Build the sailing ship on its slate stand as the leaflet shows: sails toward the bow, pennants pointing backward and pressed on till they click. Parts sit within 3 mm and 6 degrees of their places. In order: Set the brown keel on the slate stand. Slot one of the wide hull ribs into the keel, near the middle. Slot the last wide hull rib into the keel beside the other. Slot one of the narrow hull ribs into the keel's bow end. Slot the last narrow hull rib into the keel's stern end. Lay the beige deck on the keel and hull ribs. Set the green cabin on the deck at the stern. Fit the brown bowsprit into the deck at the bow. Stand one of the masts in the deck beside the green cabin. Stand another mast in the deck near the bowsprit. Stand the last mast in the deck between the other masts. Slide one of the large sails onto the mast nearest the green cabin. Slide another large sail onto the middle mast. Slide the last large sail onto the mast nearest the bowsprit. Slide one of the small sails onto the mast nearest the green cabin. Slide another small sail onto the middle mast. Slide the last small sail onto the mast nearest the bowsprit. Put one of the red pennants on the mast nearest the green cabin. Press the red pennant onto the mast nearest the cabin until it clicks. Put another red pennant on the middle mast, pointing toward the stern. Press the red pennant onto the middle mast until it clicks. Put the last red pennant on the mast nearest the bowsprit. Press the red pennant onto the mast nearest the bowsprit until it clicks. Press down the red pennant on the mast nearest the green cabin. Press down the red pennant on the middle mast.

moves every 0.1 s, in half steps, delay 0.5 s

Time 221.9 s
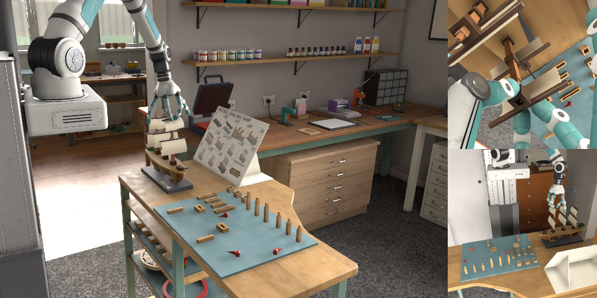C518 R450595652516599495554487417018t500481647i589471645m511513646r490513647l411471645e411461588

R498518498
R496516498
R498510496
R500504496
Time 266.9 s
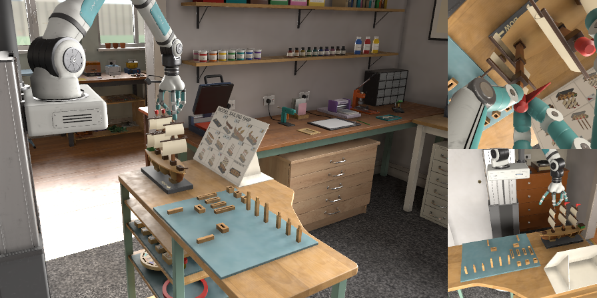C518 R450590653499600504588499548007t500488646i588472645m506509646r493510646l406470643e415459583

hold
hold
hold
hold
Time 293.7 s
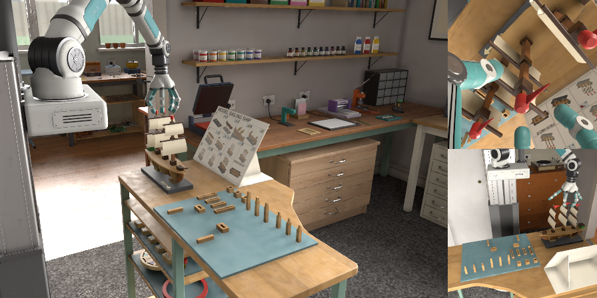C518 R439592671504600495591499540069t500457646i612464630m525534647r475535646l388463629e410468596

R494432495
R469422483502492502500
R441424468502482502500
R418432458504474502500
R408442455504470504500
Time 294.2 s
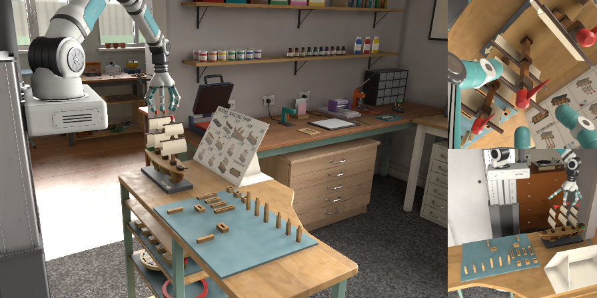C518 R439589671504600495591499540070t500457646i613464629m526535647r475535646l387463629e409467595

R406446453504470504500
R410456455504472504500
R433494465502480504500
R462530480500488504500
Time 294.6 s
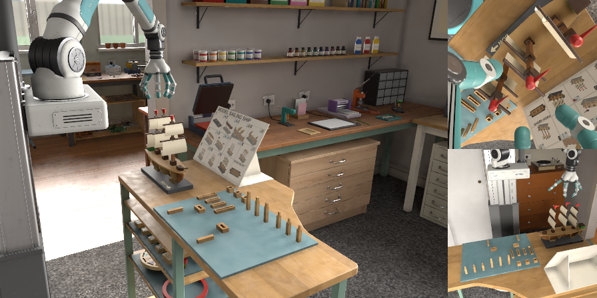C518 R433574668503600496589499546070t500457646i613464629m526535647r475535646l387463629e405458586

R487534493
hold
R500500496500500500500
hold
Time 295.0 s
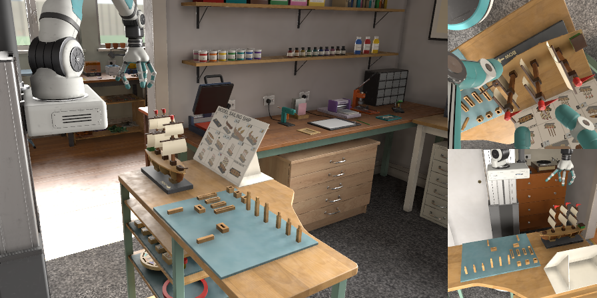C518 R413563659502600500577499564070t500457646i613464629m526535647r475535647l387463629e396448572

hold
hold
R500498498
hold
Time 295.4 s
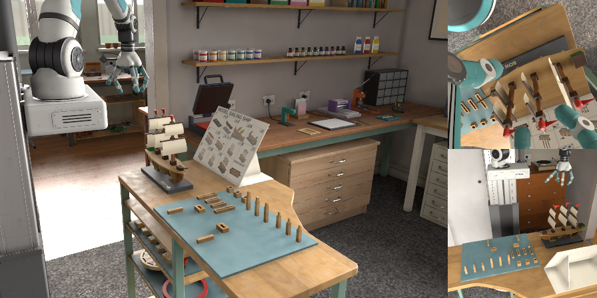C518 R408568657500600500573500568070t500457646i613464629m526535647r475535646l387463629e395448573

hold
hold
hold
hold
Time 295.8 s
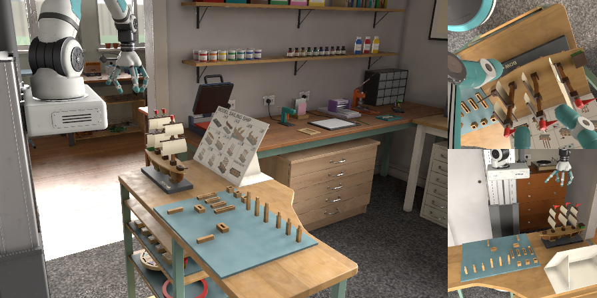C518 R408568656500600500573500568070t500457646i613464629m526535647r475535646l387463629e395448573

hold
hold
hold
hold
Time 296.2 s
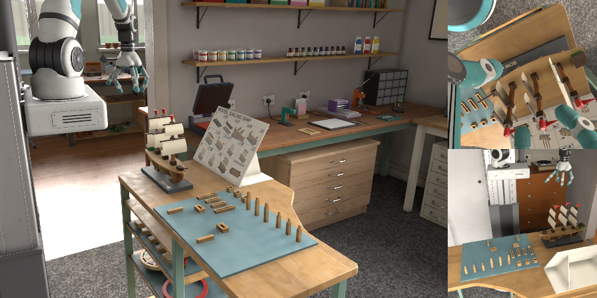C518 R408568656500600500573500568070t500457646i613464629m526535647r475535646l387463629e395448573

hold
hold
hold
hold
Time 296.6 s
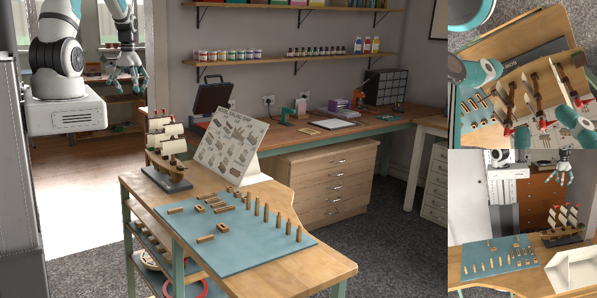C518 R408568656500600500573500568070t500457646i613464629m526535647r475535646l387463629e395448573

done
